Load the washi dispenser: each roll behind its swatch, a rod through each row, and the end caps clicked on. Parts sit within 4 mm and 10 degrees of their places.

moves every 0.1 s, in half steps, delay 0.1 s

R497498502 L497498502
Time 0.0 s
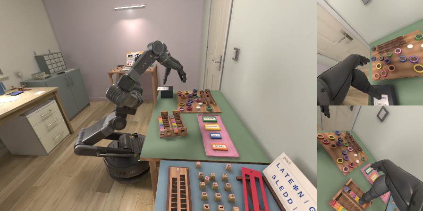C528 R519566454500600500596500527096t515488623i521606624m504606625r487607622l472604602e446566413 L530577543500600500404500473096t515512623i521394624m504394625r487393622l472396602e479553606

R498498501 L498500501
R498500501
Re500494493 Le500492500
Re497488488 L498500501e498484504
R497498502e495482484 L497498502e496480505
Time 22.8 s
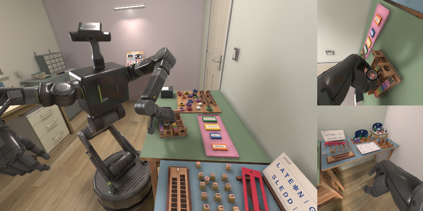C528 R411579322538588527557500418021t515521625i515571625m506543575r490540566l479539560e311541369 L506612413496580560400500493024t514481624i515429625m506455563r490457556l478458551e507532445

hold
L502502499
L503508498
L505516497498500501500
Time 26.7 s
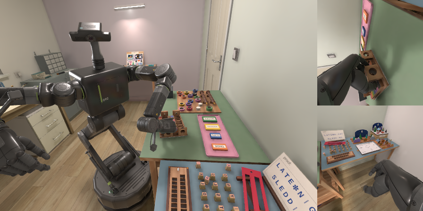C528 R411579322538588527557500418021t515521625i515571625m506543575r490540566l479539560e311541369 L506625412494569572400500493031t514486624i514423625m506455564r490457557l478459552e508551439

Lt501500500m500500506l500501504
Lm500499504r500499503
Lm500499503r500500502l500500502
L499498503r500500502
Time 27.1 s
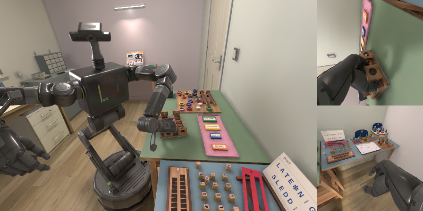C528 R411579322538588527557500418021t515521625i515571625m506543575r490540566l479539560e311541369 L506625412494569572400500493034t515487624i514419625m506457572r490459563l478460557e508551439

L497498502l500500502
L497490502r500501501
L499474503r500501501l501500501
L506450510497500499500e505454516
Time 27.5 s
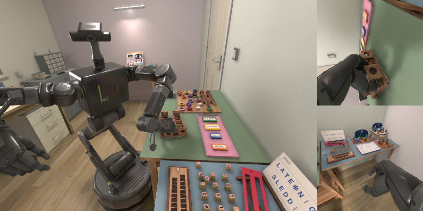C528 R411579322538588527557500418021t515521625i515571625m506543575r490540566l479539560e311541369 L506623412495569572400500493034t515487624i514419625m506456574r490460566l478461559e508550439

L514430526493500500500e506418529
L526430552487500499500e524412556
L541450583480500498500e549424592
L547476605476500499500e567460621
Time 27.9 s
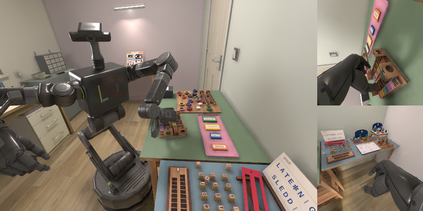C528 R411579322538588527557500418021t515521625i515571625m506543575r490540566l479539560e311541369 L510612418495573568400500493034t515487624i514419625m506456574r490460566l479460559e510538445

L551490612473500498500
L549498611471500499500
L549496608470500498500
L548498609470498498500
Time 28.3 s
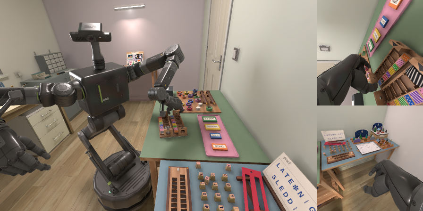C528 R411579322538588527557500418021t515521625i515571625m506543575r490540566l479539560e311541369 L521610442496587549400500493034t515487624i514419625m506456574r490460566l479460559e525530481

L549498611470498498500e513502674
L551500615470500498500
L550500613470500498500
L548500609471500499500
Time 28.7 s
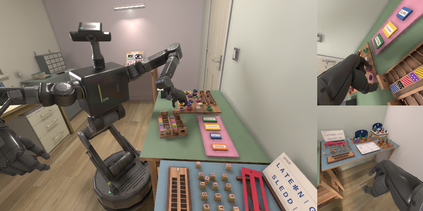C528 R411579322538588527557500418021t515521625i515571625m506543575r490540566l479539560e311541369 L530611461498595532400500493034t515487624i514419625m506456574r490460566l479460559e526532509

L545500602473500498500
L543500594475500497500
L539502589475500497500
L538504587476500499500e386642612
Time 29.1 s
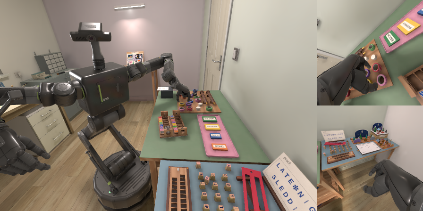C528 R411578322538588527557500418021t515521625i515571625m506543575r490540566l479539560e311541369 L539611481499599513400500494034t515487624i514419625m506456574r490460566l479460559e514551548

L543504594475498497500e373626587
L548502607473498498500
L550500610470498498500
L551502615469500496500e381586525
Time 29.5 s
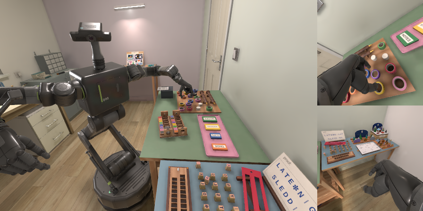C528 R411578322539588527557500418021t515521625i515571625m506543575r490540566l479539560e311541369 L548611500500600494400499493034t515487624i514419625m506456574r490460566l479460559e489577567

L551504612469500496500e407570509
L550504610470500498500e433550502
L551504607470500498500e457530499
L551504607470500498500e475526494
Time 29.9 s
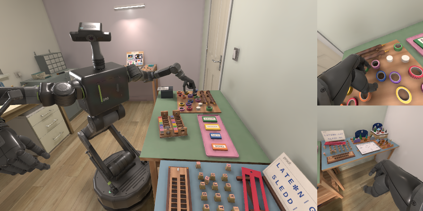C528 R411578322538588527557500418021t515521625i515571625m506543575r490540566l479539560e311541369 L558612522501596472400499493034t515487624i514419625m506456574r490460566l479460559e470591571

L551502607472500496500e495520492
L550504610472500496500e512516490
L551504607472500496500e527506490
L551504607472500496500e543498489
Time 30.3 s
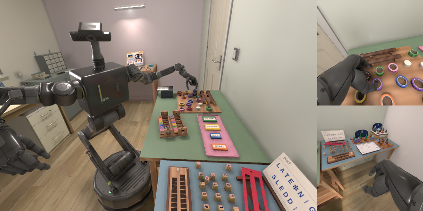C528 R411578322538588527557500418021t515521625i515571625m506543575r490540566l479539560e311541369 L568612543503588452400500493034t515487624i514419625m506456574r490460566l479460559e468595569

L548510602475498497500e554492488
L543524594477498498500
L533540571483500499500
L522554546490500499500e536482494
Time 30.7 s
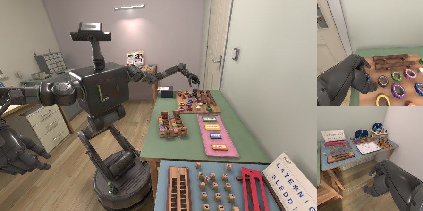C528 R411578322538588527557500418021t515521625i515571625m506543575r490540566l479539560e311541369 L577615563505577437400500493034t515487624i514419625m506456574r490460566l479460559e478593567

L511556521496498500500e518492495
L504548510e505500497
L501530502e502502499
L499516498
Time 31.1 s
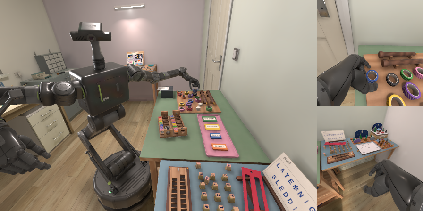C528 R411578322538588527557500418021t515521625i515571625m506543575r490540566l479539560e311541369 L579626567505575434400500493034t515487624i514419625m506456574r490460566l479460559e484591565

hold
L501498497
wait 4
L501498497
L501498494
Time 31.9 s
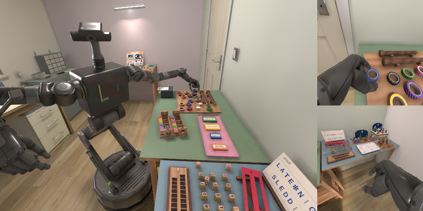C528 R411578322538588527557500418021t515521625i515571625m506543575r490540566l479539560e311541369 L579627567505575434400500493034t515487624i514419625m506456574r490460566l479460559e484592565

hold
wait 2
Lt500496500i501503500
Lt500495500i501505500
Lt500495500i500505500
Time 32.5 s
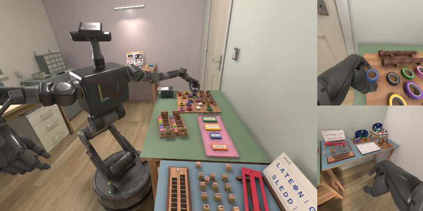C528 R411578322538588527557500418021t515521625i515571625m506543575r490540566l479539560e311541369 L579627567505575434400500493033t515487624i515420625m506456574r490460566l479460559e483592565

Lt500496500i500505500
Lt500496500i500505500
Li500505500
Li500503500
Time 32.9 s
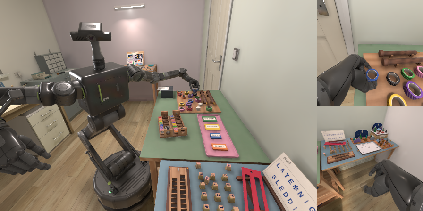C528 R411578322538588527557500418021t515521625i515571625m506543575r490540566l479539560e311541369 L579627567505575434400500493025t515481624i515426626m506456574r490460566l479460559e483592565

Lt501492498i501509498m500500498r500500498l500500499
Lt501485497i502514497m500500497r500500497l500500497
Lt501485497i502515497m500500497
Lt501483497i502516497m500500497r500500497l501500498
Lm500500497r500500497l501499498
L501494497m500500497l501499498
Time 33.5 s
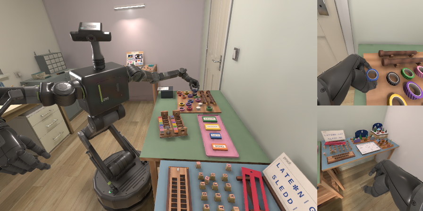C528 R411578322538588527557500418021t515521625i515571625m506543575r490540566l479539560e311541369 L579627567505575434400500493023t515480624i516428625m506456571r490460563l479460556e483592565

L501482497t501484497i501516496m500500497r500500497l500500498
L498464494503500501500m500500497l500500498
L493440481507500500500m500500497r500499497l500500498
L483426461513500501500
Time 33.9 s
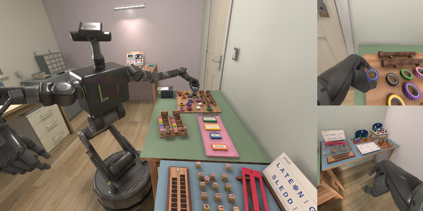C528 R411578322538588527557500418021t515521625i515571625m506543575r490540566l479539560e311541369 L579622566505576435400500493023t515480624i515428625m506456566r490460559l479460553e481590567

L469438432520500502500m500500497l500499498
L459460408528500504500
L453476395534502502500m500499498r499499499e443494519
L451484389536502501500e457490515
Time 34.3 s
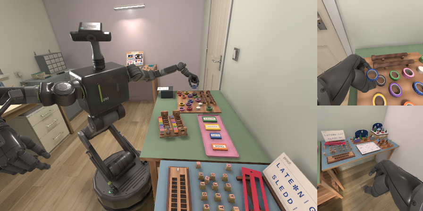C528 R411578322538588527557500418021t515521625i515571625m506543575r490540566l479539560e311541369 L573612553504586449400500492023t515480624i515428625m506456563r490459557l479459551e470588572

L451488389535502504500e475480513
L451488389535500504500r500499499e493470511
L452488391537500503500e516466507
L451488389537502503500e534464502
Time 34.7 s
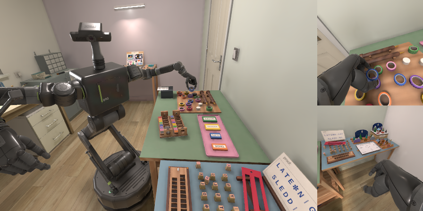C528 R411578322538588527557500418021t515521625i515571625m506543575r490540566l479539560e311541369 L564610535502595469400500493024t515480624i515428625m506455563r490458557l478459551e467584574

L452490393538502504500e558462494
L451490392538500504500
L452492393538500504500
L452492391538500504500
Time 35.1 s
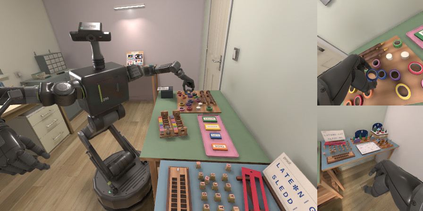C528 R411578322538588527557500418021t515521625i515571625m506543575r490540566l479539560e311541369 L552608511500600499400500493024t515480624i515428625m506455563r490458556l478459551e483572571

L453492392538500504500
L452492391538500504500
L452492393537500503500
L452492393537500503500e629426341
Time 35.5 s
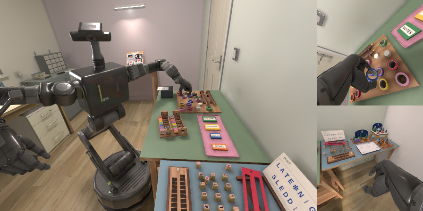C528 R411578322538588527557500418021t515521625i515571625m506543575r490540566l479539560e311541369 L543607493499597523400500493024t515480624i515428625m506455563r490458556l478459551e505561558

L451494392538500504500e610422318
Re500500500 L452492391538500504500e579412299
L452492391535500504500e545410294
L454496397534500502500e516422301
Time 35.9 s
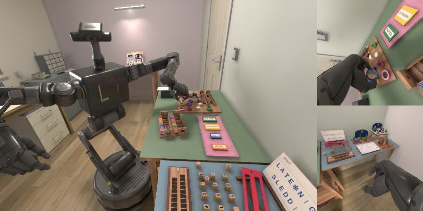C528 R411578322538588527557500418021t515521625i515571625m506543575r490540566l479539560e311541369 L533606473497588547400500493024t515480624i515428625m506455563r490458556l478459551e527546523

L458512411528500504500e494448322
L466528431521500503500e481464358
L481536462511500503500e481478406
L494534487e487490449
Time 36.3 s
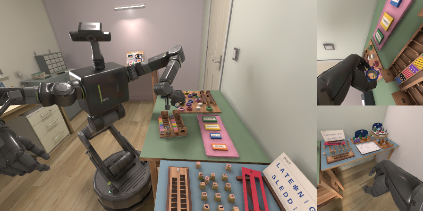C528 R411579322538588527557500418021t515521625i515571625m506543575r490540566l479539560e311541369 L525607455495576565400500493024t515480624i515428625m506455563r490458556l478459551e527533487

L500520500500502500500e495496482
Le498498494
hold
hold
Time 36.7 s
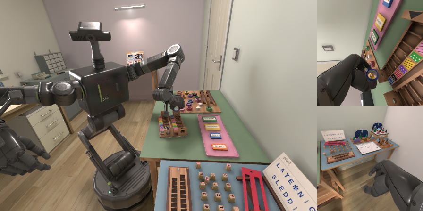C528 R411579322538588527557500418021t515521625i515571625m506543575r490540566l479539560e311541369 L524612453496575566400500493024t515480624i515428625m506455563r490458556l478459551e525532480

hold
hold
hold
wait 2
L500500504
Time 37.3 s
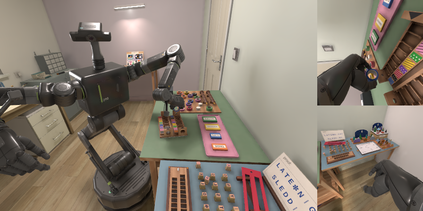C528 R411579322538588527557500418021t515521625i515571625m506543575r490540566l479539560e311541369 L524612453496575566400500493024t515480624i515428625m506455563r490458556l478459551e525532480

L502500506
hold
hold
hold
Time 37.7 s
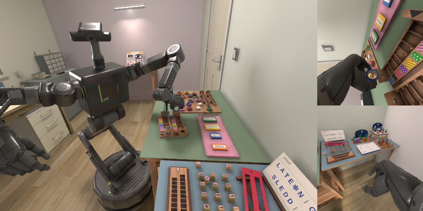C528 R411579322538588527557500418021t515521625i515571625m506543575r490540566l479539560e311541369 L524612454496575566400500493024t515480624i515428625m506455563r490458556l478459551e526532481

L500510500
L502520499
L502530499
L502532499
L500532500
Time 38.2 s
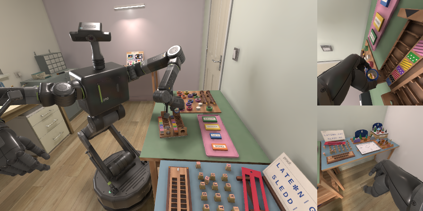C528 R411579322538588527557500418021t515521625i515571625m506543575r490540566l479539560e311541369 L524616453496575566400500493024t515480624i515428625m506455563r490458556l478459551e526535479

L501528502
L501520502
L501510502
L500504504
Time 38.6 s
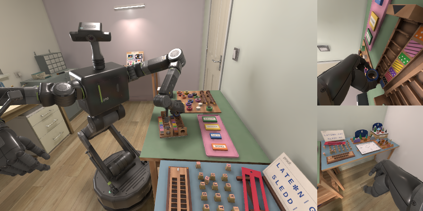C528 R411579322538588527557500418021t515521625i515571625m506543575r490540566l479539560e311541369 L524621453496575566400500493024t515480624i515428625m506455563r490458556l478459551e527538477

hold
L500502504506500501500
L500504500515500502500
L501508497523500502500
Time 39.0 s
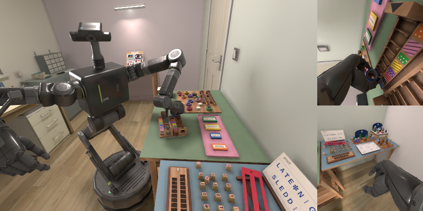C528 R411579322538588527557500418021t515521625i515571625m506543575r490540566l479539560e311541369 L524622453495573568400500493024t515480624i515428625m506455563r490458556l478459551e527539475

L501508494523500502500
L501506497
L500504500
L499506503497500499500
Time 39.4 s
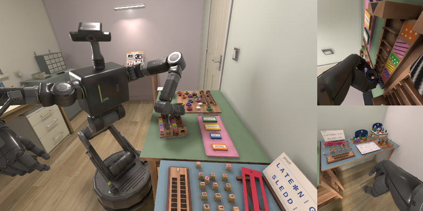C528 R411579322538588527557500418021t515521625i515571625m506543575r490540566l479539560e311541369 L524623453495564577400499493024t515480624i515428625m506455563r490458556l478459551e526542470

L501508502494500499500
hold
hold
hold
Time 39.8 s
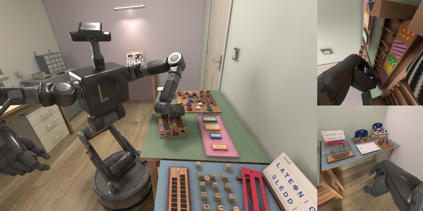C528 R411579322538588527557500418021t515521625i515571625m506543575r490540566l479539560e311541369 L524625453495566575400500493024t515480624i515428625m506455563r490458556l478459551e526542470

Le496494493
Le483470477
Le472454463
Le467450459
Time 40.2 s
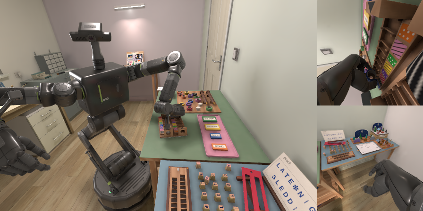C528 R411579322538588527557500418021t515521625i515571625m506543575r490540566l479539560e311541369 L524625453495566575400500493024t515480624i515428625m506455563r490458556l478459551e523537467

Le461452456
Le465460463
hold
hold
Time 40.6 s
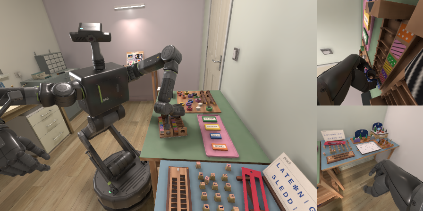C528 R411579322538588527557500418021t515521625i515571625m506543575r490540566l479539560e311541369 L524625452495566575400500493024t515480624i515428625m506455563r490458556l478459551e517530460

hold
hold
hold
Lt500487498i502513498r500499500
Lt500495499i501505499
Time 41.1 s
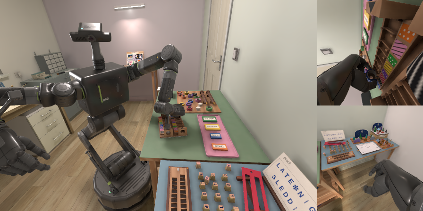C528 R411579322538588527557500418021t515521625i515571625m506543575r490540566l479539560e311541369 L524625453495566575400500493024t515480624i515428625m506455563r490458556l478459551e517530460

Lt500501500i500499500r500501500
Lr500501500
Lt500502500i499499500
Lt500502500i500498500
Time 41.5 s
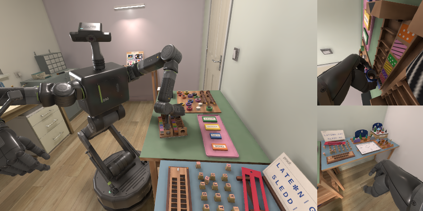C528 R411579322538588527557500418021t515521625i515571625m506543575r490540566l479539560e311541369 L524625453495566575400500493026t515482624i515426625m506455563r490458556l478459551e517530460

Lt500505500i500494500m500500501r500500501l500500501
Lm500501505r500500503l500500503
Lm500501506r500501503l500501503
Lm500500506r500501507l501502505
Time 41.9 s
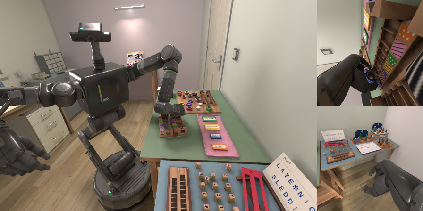C528 R411579322538588527557500418021t515521625i515571625m506543575r490540566l479539560e311541369 L524625453495566575400500493033t514486624i515421625m506456564r490458558l478459552e517530460

Lm500500506l500501503
Lm500500505l500500503
L499498503m500500504r500500502l500500502
L499486503m500500502r500500502e506496513
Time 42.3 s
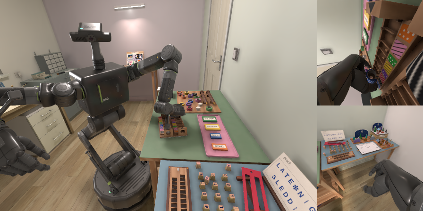C528 R411579322538588527557500418021t515521625i515571625m506543575r490540566l479539560e311541369 L524625453495566575400500493034t514487624i515420625m506456573r490459564l478460557e517530460

L500468504l500500501e512490530
L506442517496500500500l500500501e510468553
L511426533488500500500e509450582
L520434561477502501500e521456635
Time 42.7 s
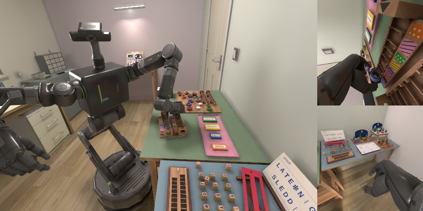C528 R411579322538588527557500418021t515521625i515571625m506543575r490540566l479539560e311541369 L524619454495567574400500493034t514487624i515420625m506456574r490459566l478460559e519527466

L526460586468502501500l501501501e531488677
L530484600463502502500e526520703
L531494598462502500500e503530708
L528500589465504501500e484554699
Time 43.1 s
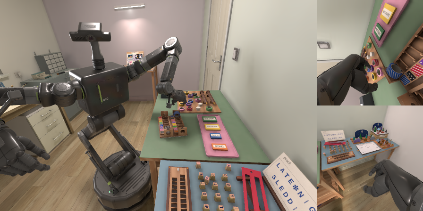C528 R411578322538588527557500418021t515521625i515571625m506543575r490540566l479539560e311541369 L529610468495580559400498495034t514487624i515420625m506456574r490459566l479461560e524523499

L523498578467504500500e466586694
L520500570471502499500e453620681
L521502567472502501500e434650665
L521502563474502500500e414664637
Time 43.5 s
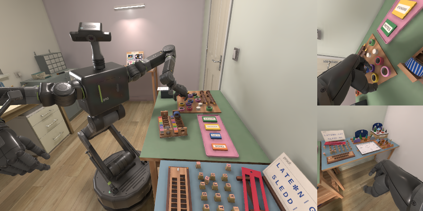C528 R411579322538588527557500418021t515521625i515571625m506543575r490540566l479539560e311541369 L534610483496592539400497498034t514487624i515420625m506456574r490459566l479461560e518540539

L520502565472502501500e395676611
L519502568469502500500e376672585
L524502575469502500500e369638562
L526504583467502500500e362612544
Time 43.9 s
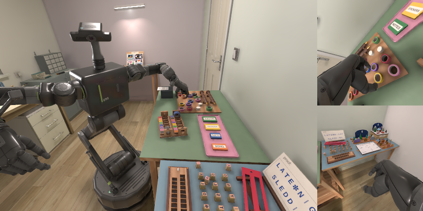C528 R411578322538588527557500418021t515521625i515571625m506543575r490540566l479539560e311541369 L539611498496599516400496501034t514487624i515420625m506456574r490459566l479461560e490581566

L527504587465502501500e371592524
L529504591462502500500e387580508
L529504591462504500500e407568495
L529504591462504500500e431554489
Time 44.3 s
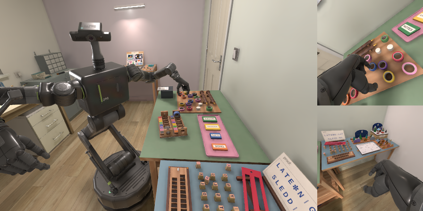C528 R411578322538588527557500418021t515521625i515571625m506543575r490540566l479539560e311541369 L543612512496600494400496503034t514487624i515420625m506456574r490459566l479461560e472594569

L530504590462504500500e454542487
L530504590462502500500e473532487
L531504591462502500500e490522488
L530506592462504500500
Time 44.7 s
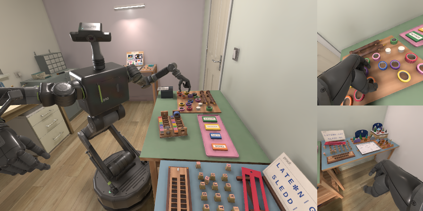C528 R411578322538588527557500418021t515521625i515571625m506543575r490540566l479539560e311541369 L549612530495594468400497507034t514487624i515420625m506456574r490459566l479461560e461603566

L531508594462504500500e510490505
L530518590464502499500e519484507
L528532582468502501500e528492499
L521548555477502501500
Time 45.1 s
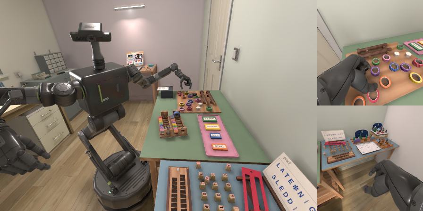C528 R411578322538588527557500418021t515521625i515571625m506543575r490540566l479539560e311541369 L556615550494581441400500510034t514487624i515420625m506456574r490459566l479461560e465602566

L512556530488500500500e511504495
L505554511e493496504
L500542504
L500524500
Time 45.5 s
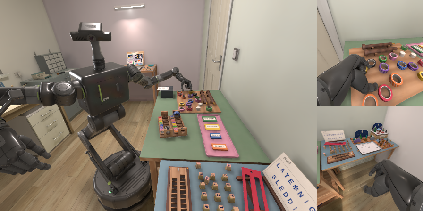C528 R411578322538588527557500418021t515521625i515571625m506543575r490540566l479539560e311541369 L558625556493575435401500510034t514487624i515420625m506456574r490459566l479461560e466602566

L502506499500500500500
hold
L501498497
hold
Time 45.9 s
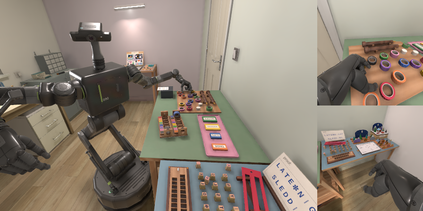C528 R411578322538588527557500418021t515521625i515571625m506543575r490540566l479539560e311541369 L558627556493575435401500510034t514487624i515420625m506456574r490459566l479461560e466603566

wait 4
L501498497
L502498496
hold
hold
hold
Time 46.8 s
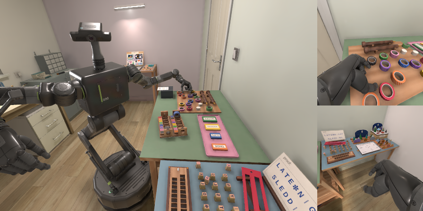C528 R411578322538588527557500418021t515521625i515571625m506543575r490540566l479539560e311541369 L558627556493575435401500510034t514487624i515420625m506456574r490459566l479461560e466603565

L501486497
L503474501
L516458507
L533454515
L554470522
